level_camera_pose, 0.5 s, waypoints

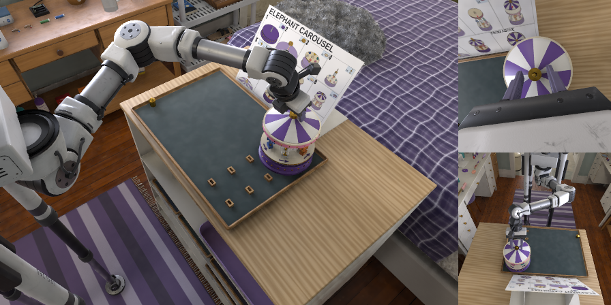R 185 661 665, 33 90 29, 66 0 -75, 46. Base. Camera 858, 0 79 62, 100 0 0
R546665416533590529566500425046 B500500500

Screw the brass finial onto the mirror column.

R536654422533590529566500425046 B499501500
